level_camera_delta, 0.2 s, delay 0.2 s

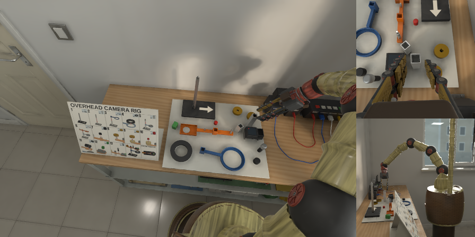R 425 754 481, -53 85 4, 8 0 100, 41. Camera 1729, 0 86 51, 100 0 0

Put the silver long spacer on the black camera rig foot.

R480532501500500500500
